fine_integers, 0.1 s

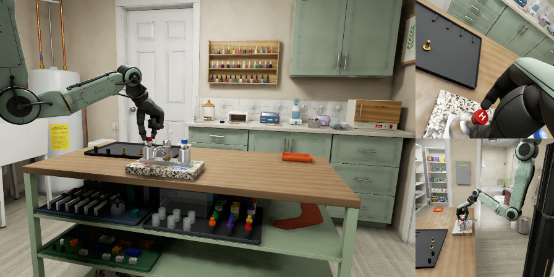R 520 -176 964, 0 1 -100, 99 -14 0, 16, tips 20 32 149, 20 81 150, 8 53 82, -14 50 74. Base. Camera -400 -786 1143, 92 35 -17, 36 -93 2
51995,-17564,96449,-23660,-20539,-38,1644,2011,3164,14870,2019,8150,15022,784,5288,8161,-1353,4963,7429,0,0,0

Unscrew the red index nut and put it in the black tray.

52023,-17580,96436,-26300,-17227,-86,1762,1915,3068,14872,1958,8077,15009,782,5335,8615,-1352,4845,7915,-2,0,0
